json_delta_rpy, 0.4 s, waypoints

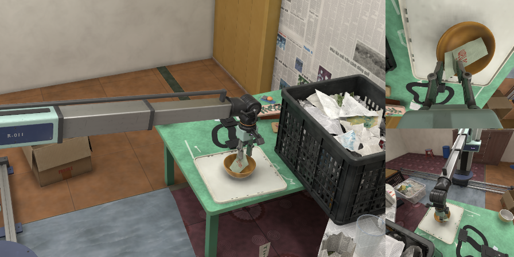R 1061 74 80, 0 0 -100, -99 -13 0, 30. Camera 270 -1263 1265, 32 76 -57, 93 -38 1

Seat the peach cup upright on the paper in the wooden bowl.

{"arm": {"position": {"x": -14.5, "y": 29.6, "z": 34.0}, "rotation": {"roll": -2.4, "pitch": -2.8, "yaw": 11.3}}}
